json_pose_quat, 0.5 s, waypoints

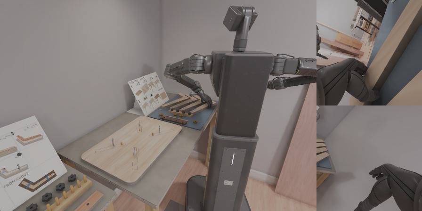R 422 -278 192, 50 15 -85, 81 25 52, 81, tips 13 -10 103, 18 89 104, 3 90 105, -11 90 102, -24 88 86. L 458 86 23, 26 -23 -94, 66 75 0, 43, tips 13 -12 105, 16 -67 105, 3 -68 105, -11 -68 102, -23 -62 92. Base. Camera -935 275 605, 91 15 -39, 16 -99 -1
{"right": {"position": [0.422, -0.278, 0.192], "rotation": [0.163, 0.573, 0.773, 0.219], "gripper": 0.081, "thumb": [0.013, -0.010, 0.103], "index": [0.018, 0.089, 0.104], "middle": [0.003, 0.090, 0.105], "ring": [-0.011, 0.090, 0.102], "little": [-0.024, 0.088, 0.086]}, "left": {"position": [0.458, 0.086, 0.023], "rotation": [0.163, 0.349, 0.921, -0.062], "gripper": 0.043, "thumb": [0.013, -0.012, 0.105], "index": [0.016, -0.067, 0.105], "middle": [0.003, -0.068, 0.105], "ring": [-0.011, -0.068, 0.102], "little": [-0.023, -0.062, 0.092]}, "base": [0.000, 0.000, 0.000]}

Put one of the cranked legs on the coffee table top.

{"left": {"position": [0.462, 0.092, 0.096], "rotation": [0.206, 0.381, 0.901, -0.041], "gripper": 0.028, "thumb": [0.014, -0.041, 0.097], "index": [0.017, -0.051, 0.103], "middle": [0.004, -0.056, 0.103], "ring": [-0.010, -0.062, 0.102]}}
